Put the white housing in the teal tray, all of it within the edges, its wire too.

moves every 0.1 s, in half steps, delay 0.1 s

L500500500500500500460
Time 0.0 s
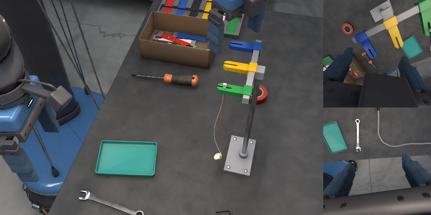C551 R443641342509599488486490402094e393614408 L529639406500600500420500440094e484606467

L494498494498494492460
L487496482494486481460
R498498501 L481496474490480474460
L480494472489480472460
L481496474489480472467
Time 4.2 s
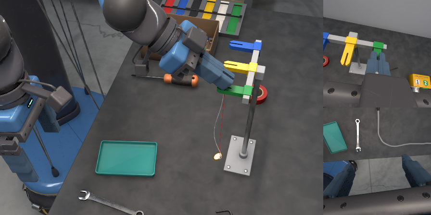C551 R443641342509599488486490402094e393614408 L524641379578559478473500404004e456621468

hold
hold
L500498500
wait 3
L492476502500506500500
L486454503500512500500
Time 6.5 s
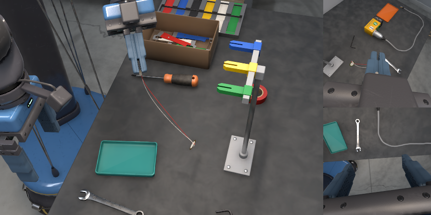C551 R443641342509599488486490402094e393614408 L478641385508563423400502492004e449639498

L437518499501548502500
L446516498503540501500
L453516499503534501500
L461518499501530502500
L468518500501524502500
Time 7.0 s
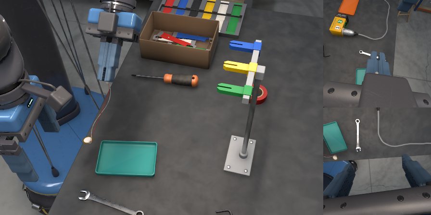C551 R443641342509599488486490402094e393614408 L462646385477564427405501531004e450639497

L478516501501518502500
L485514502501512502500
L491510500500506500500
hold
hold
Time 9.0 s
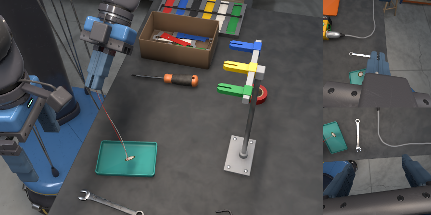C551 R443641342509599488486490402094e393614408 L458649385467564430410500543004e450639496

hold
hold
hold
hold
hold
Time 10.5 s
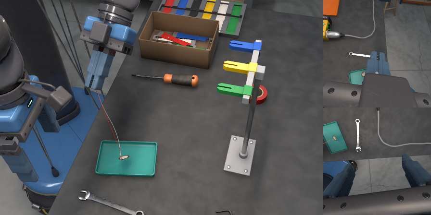C551 R443641342509599488486490402094e393614408 L458649385467564430410500543004e450639496

hold
hold
hold
hold
hold
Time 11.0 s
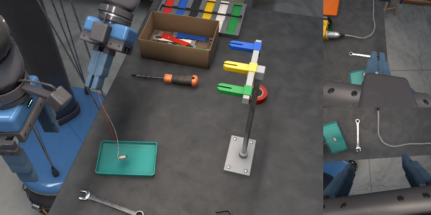C551 R443641342509599488486490402094e393614408 L458649385467564430410500543004e450639496

hold
hold
hold
hold
hold
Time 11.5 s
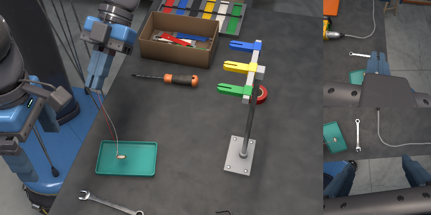C551 R443641342509599488486490402094e393614408 L458649385467564430410500543004e450639496

hold
hold
hold
hold
hold
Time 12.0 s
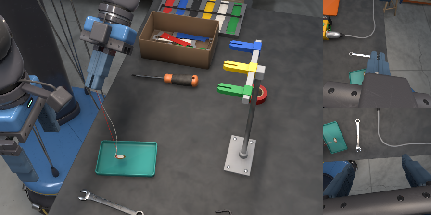C551 R443641342509599488486490402094e393614408 L458649385467564430410500543004e450639496

hold
hold
hold
hold
hold
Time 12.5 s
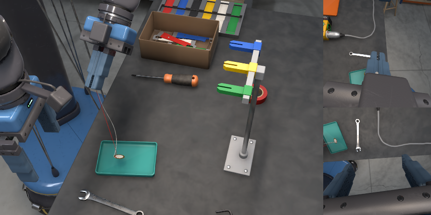C551 R443641342509599488486490402094e393614408 L458649385467564430410500543004e450639496

hold
hold
L476534507502500499500
L461566513
L501566511502500499500
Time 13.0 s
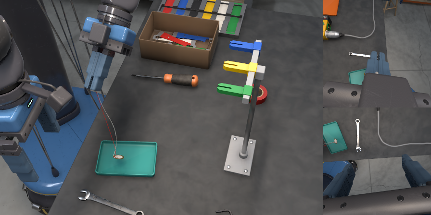C551 R443641342509599488486490402094e393614408 L454655386467565431410500543004e448640500

L553550504
L585534500502500499500
L596526499503500498500
L595530501
L588540505503498498500
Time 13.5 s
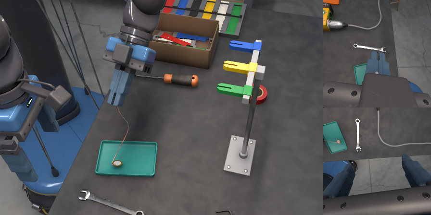C551 R443641342509599488486490402094e393614408 L472666386467566432410500544004e455638496

L578554511
L569564516
L564570516503500498500
L561572514
L548580516
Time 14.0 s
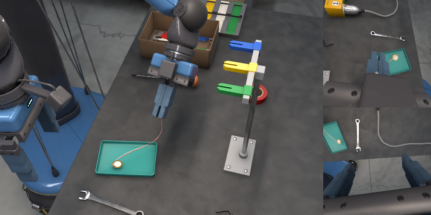C551 R443641342509599488486490402094e393614408 L492683390468568434410500543004e465634492

L525584520503500498500
L482576522
L446564522502498496500
L420550518
L408534508502500499500
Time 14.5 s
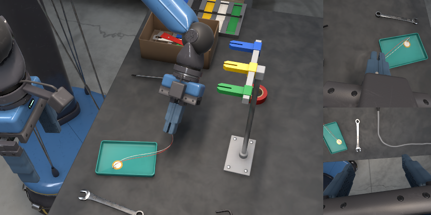C551 R443641342509599488486490402094e393614408 L489704395469570435410500543004e462636494

L406526496502500499500
L408524483502500499500
L414532470502500499500
L425540465
L450538469502500499500
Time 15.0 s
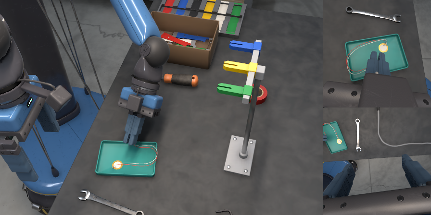C551 R443641342509599488486490402094e393614408 L466712392470571437410500543004e453638496

L473532476
L489516488
L498504497
hold
L501498502
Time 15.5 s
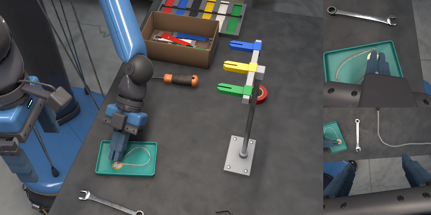C551 R443641342509599488486490402094e393614408 L459719386470572437410500543004e453635487

hold
hold
L500500500500500500514
hold
hold
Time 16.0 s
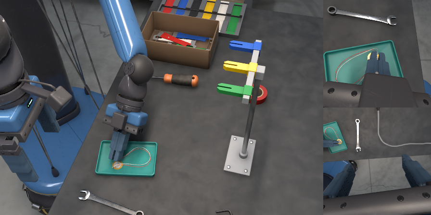C551 R443641342509599488486490402094e393614408 L459719386470572437410500543004e453635488

L500498500
L500492500
L502462503498500501500
L504430511497500502540
L516416528497500502540
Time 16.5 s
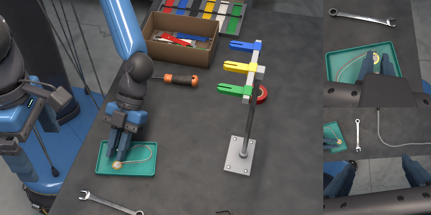C551 R443641342509599488486490402094e393614408 L459715386470571437410500543018e452636491

L529420548497500502538
L542434566497500502500
L551452577495502503500
L554468582496502505500
L556482586498500504500
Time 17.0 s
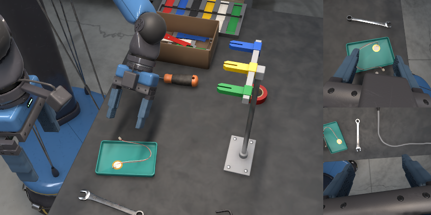C551 R443641342509599488486490402094e393614408 L470695403469568434410500543070e448643512

L541490564497500502500
L517496530
hold
hold
hold
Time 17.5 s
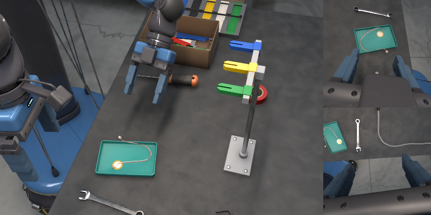C551 R443641342509599488486490402094e393614408 L477693414468567433410500543070e447644516

hold
hold
hold
hold
L482524489502486499460
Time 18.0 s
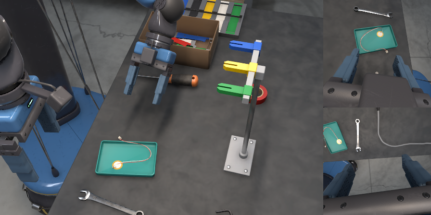C551 R443641342509599488486490402094e393614408 L477693414468567433410500543070e447644516

L465548479503474498460
L455558477503470498460
L455556477504468500500
L455556477504468500467
L459554477503470498500
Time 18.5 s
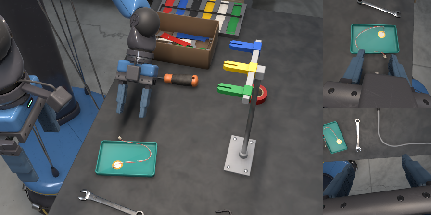C551 R443641342509599488486490402094e393614408 L467706408486570430402499520036e442644519

L468542484502476499500
L477528488500484500500
L487514494500492500500
hold
hold
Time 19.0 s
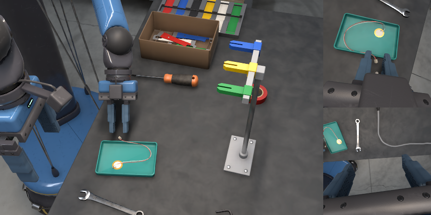C551 R443641342509599488486490402094e393614408 L460715404498570429400500504024e441644518

L499500503
hold
hold
hold
L499514498
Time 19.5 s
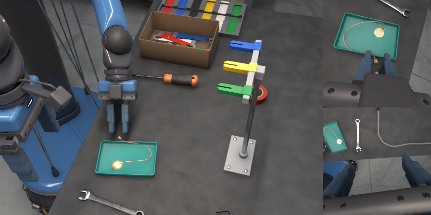C551 R443641342509599488486490402094e393614408 L460715405497570429400500504024e441644518

L500526496498500501500
L500526496
L499518498497500499500
L499508498
L500502500
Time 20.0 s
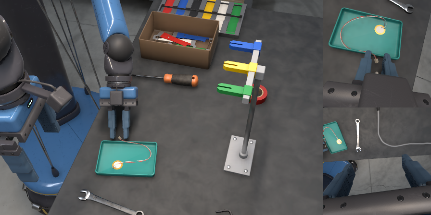C551 R443641342509599488486490402094e393614408 L460720404497569428400500504024e442644515

hold
L499500503500500500476
hold
hold
hold
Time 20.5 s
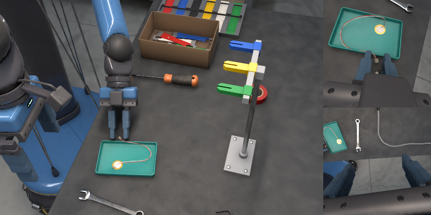C551 R443641342509599488486490402094e393614408 L460720404497569428400500504024e442644515

hold
hold
hold
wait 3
L499484498503500501500
L497472495504500500500
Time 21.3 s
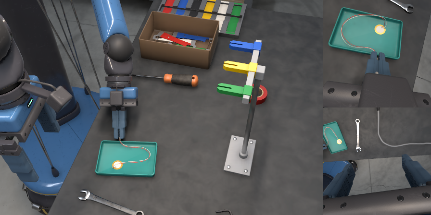C551 R443641342509599488486490402094e393614408 L460720404497569428400500504004e442644515

L493476483
L489486476
L490498471
L491512473
L494522481
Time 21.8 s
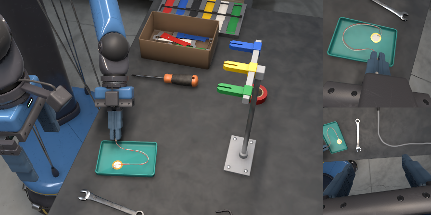C551 R443641342509599488486490402094e393614408 L458716398498570429400500504004e443643510

L498524492
L499514498
L498504501
hold
hold
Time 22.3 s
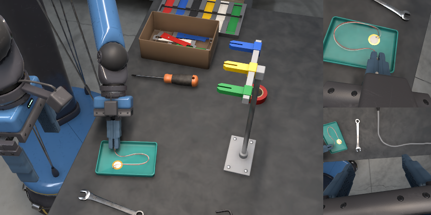C551 R443641342509599488486490402094e393614408 L457721396497571429400500504004e443643507

L501500502500500500516
hold
hold
L500498500
hold
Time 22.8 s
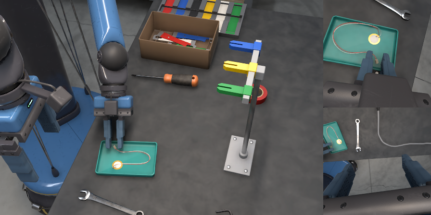C551 R443641342509599488486490402094e393614408 L457721397497571429400500504020e443643508

hold
L500494500
L499462503
L500428509498500501540
L508418523496500500540
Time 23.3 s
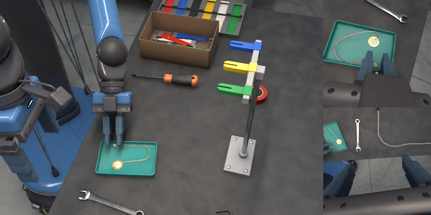C551 R443641342509599488486490402094e393614408 L457712397497570429400500504020e442644512

L516422537496500500540
L524432551496500500540
L530444561496500500540
L533460571496500500540
L531472570497500499540
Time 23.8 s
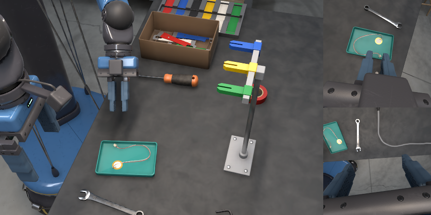C551 R443641342509599488486490402094e393614408 L463696410497568426400500504020e439645526

L518484545498500501540
L506494515500500500540
L500500500500500500528
L499502498
hold
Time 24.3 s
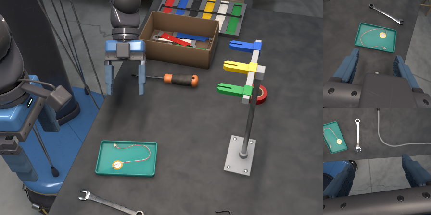C551 R443641342509599488486490402094e393614408 L467693418497567425400500504071e436644534

hold
hold
hold
hold
hold
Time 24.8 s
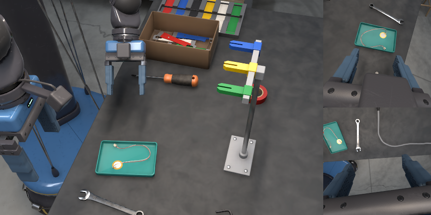C551 R443641342509599488486490402094e393614408 L467693418497567426400500504071e435644534

hold
hold
hold
hold
hold
hold
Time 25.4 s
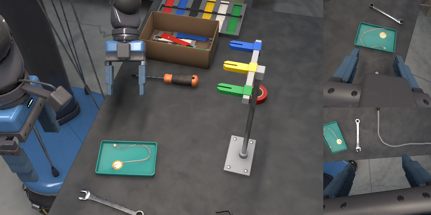C551 R443641342509599488486490402094e393614408 L467693418497567426400500504071e435644534

hold
hold
hold
hold
hold
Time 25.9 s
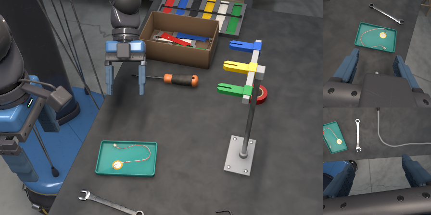C551 R443641342509599488486490402094e393614408 L467693418497567426400500504071e435644534

done
